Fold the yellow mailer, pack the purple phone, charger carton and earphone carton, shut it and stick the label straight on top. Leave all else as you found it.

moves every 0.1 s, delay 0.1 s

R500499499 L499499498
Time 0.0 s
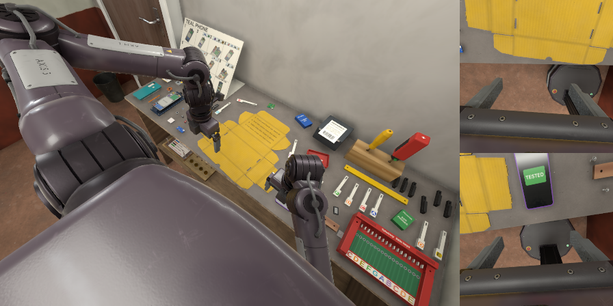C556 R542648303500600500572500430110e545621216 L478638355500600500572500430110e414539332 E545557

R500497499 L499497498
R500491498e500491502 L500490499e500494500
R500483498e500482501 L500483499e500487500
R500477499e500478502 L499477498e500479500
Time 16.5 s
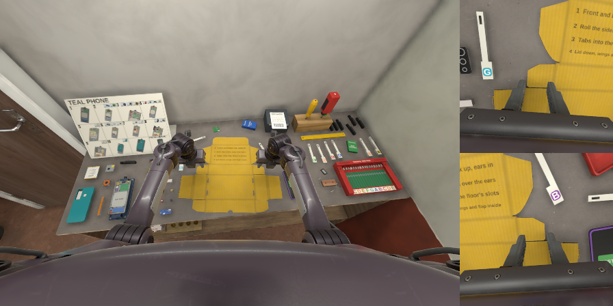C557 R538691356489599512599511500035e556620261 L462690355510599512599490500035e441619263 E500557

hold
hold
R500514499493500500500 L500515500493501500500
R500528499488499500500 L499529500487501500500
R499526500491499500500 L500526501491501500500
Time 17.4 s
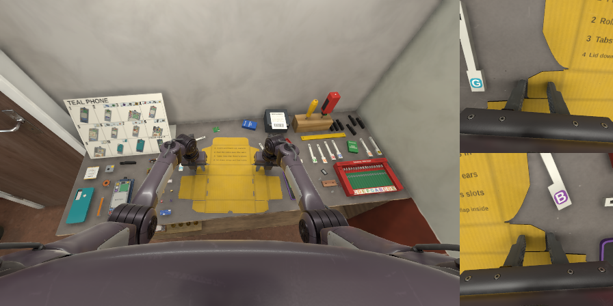C557 R538701356490599501599510500035e555615272 L463701356510599501599490499035e442614273 E500557

R494501498 L506501498
R494501498 L506501499
hold
L504501498500500499500
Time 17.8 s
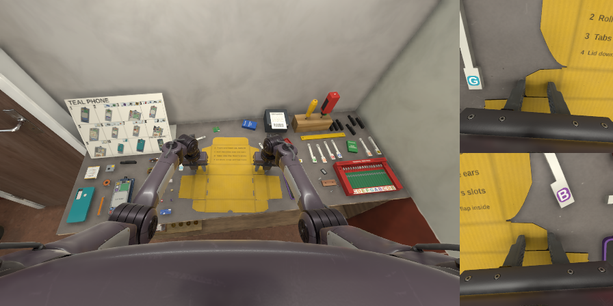C557 R537701356490600501600510500036e555615272 L463701356509600500600491500036e443614274 E500557

hold
hold
R496497498 L504497498
R496492498 L504492498
R494486499 L506486499
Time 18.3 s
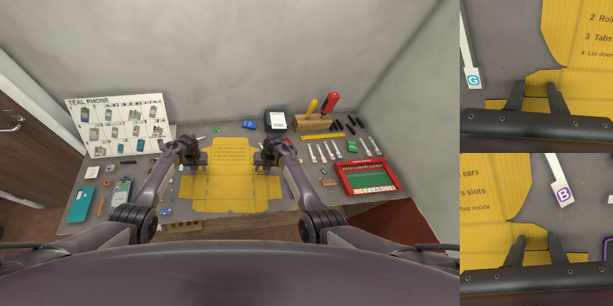C557 R537700355491600500600509500036e555616271 L463700355509600500600491500036e443614273 E500557

R492482499 L508482499
R488481498500500504500 L512481499500500496500
R485481499500500506500 L515481499500500494500
R482484499500499507500 L518483499500501493500
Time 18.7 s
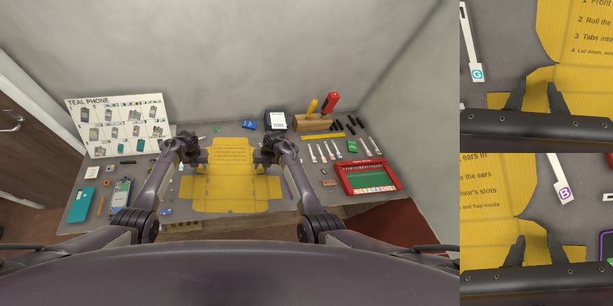C557 R534692356487599500599513499036e552617269 L466692356512599500599488500036e445616271 E500557

R480487499500499507500 L520487499500501493500
R478490499500500507500 L522490499500500493500
R478494499500500507500 L524494499500500493500
R477498499500500507500 L524498499500500493500
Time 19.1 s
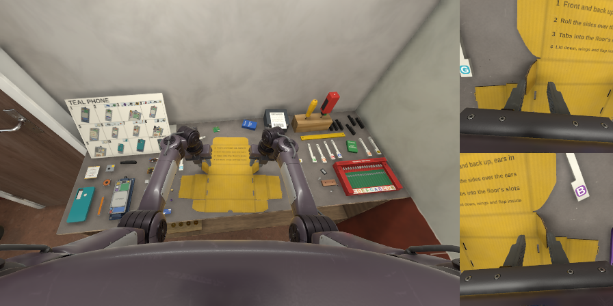C557 R527687356480598500598520500035e547616269 L473687356520598500598480500035e451615271 E500557

R477502499501500506500e494497504 L524502499501500493500
R478505499504501506500e499501497 L522505499505499493500
R479508499508502506500e500505488 L521508499508498494500
R481512498511503504500e503507483 L518512498510497497500
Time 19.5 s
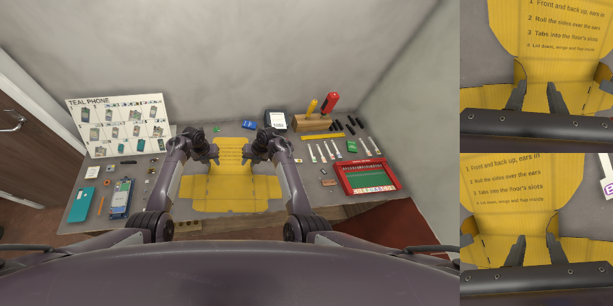C557 R516688356470595507595530500035e545617266 L485688356530595506595470500034e454617267 E500557

R485516498511504502500 L515515498511496499500
R494518498510504500500 L507518498511497499500
R501517499510503500500 L499518498510497499500
R505514499 L494514498
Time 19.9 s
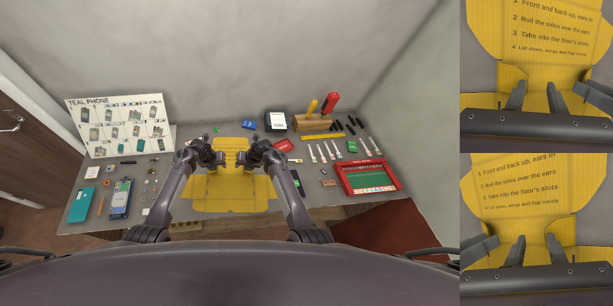C557 R512695356470593523595531500035e548620259 L488695356530593522595469500035e450620260 E500557

R506509498 L494508499
R509495500 L491496500
R513484500 L487484500500500501500
R515480498501500498500 L486480498501500503500
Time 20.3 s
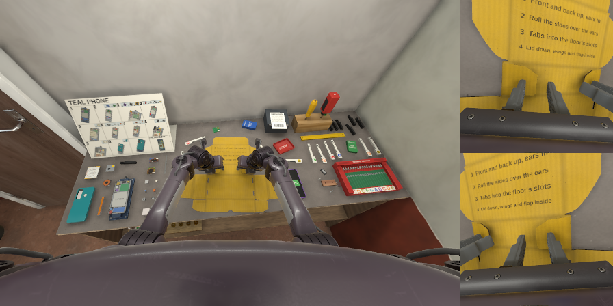C557 R517694356470592524595531500035e550620257 L484694356530592524595469500035e448620258 E500557

R514482495500500495500 L485481496501500504500
R520480489500500493500 L480480490499500507500
R526479482499500491500 L473480482499500509500
R526487469497500492500 L474487468498501508500
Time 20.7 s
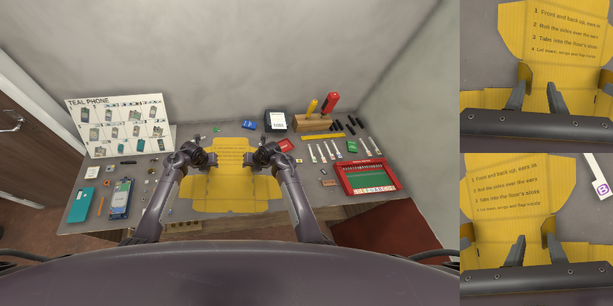C557 R525686351479595524598521500035e553622251 L475686351521595524598479500035e445622252 E500557

R522497457496499493500 L478497456496501507500
R517505448496499495500 L482505449496501505500
R515509445496499497500 L484509446496500503500
R514510447495500497500 L486509447495500503500
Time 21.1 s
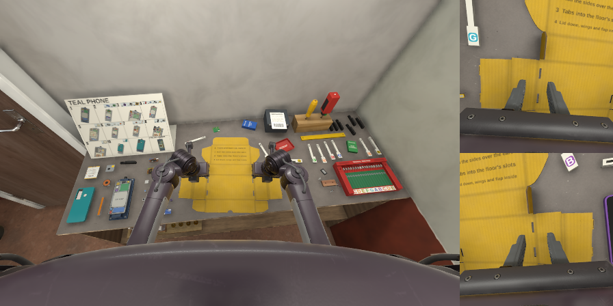C557 R533686334486597519599514500035e557623234 L467686334514597519599486500035e441623235 E500557

R513509452495500497500 L487509452495501503500
R509507464 L491507464496501502500
R506505476498499499500 L494504477
R503502488 L497502489
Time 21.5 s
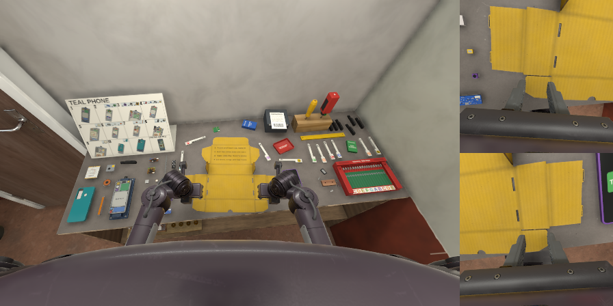C557 R538690315489599513599511500035e560621222 L462690315511599513599489500035e438621223 E500557

R500500497499500500500 L499501496
hold
hold
R500515498493499500500 L500515500493501501500
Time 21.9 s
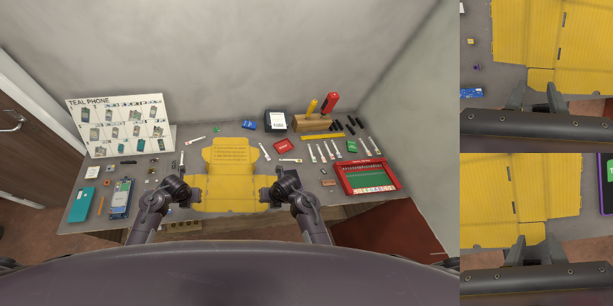C557 R538690314489599512599511500035e560621221 L462690314511599512599489500035e438621222 E500557

R500529498488499500500 L500529500487502501500
R499526501491500500500 L501526501490501500500
R500516500 L501516500
R499508497 L501508497
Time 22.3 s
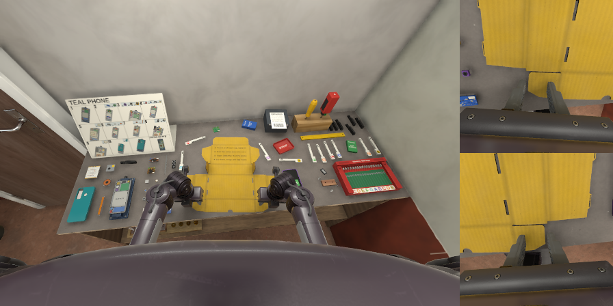C557 R538701313489599500599511499035e557623228 L462701314510599499599490500035e441623230 E500557

R498502496 L502502497
R495500498 L504500497
R494500500 L506500499
hold
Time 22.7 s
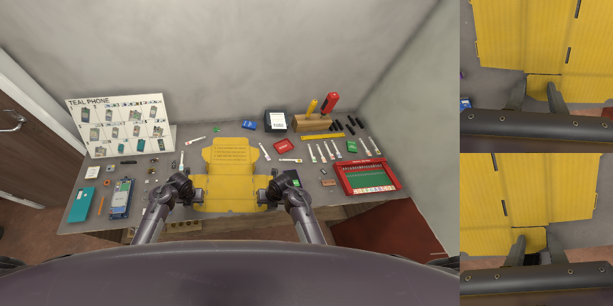C557 R537701314490599500599510499036e558623230 L463701314510600500600490500036e440623231 E500557

R496500500
R496500500
L504500500
Le498501504
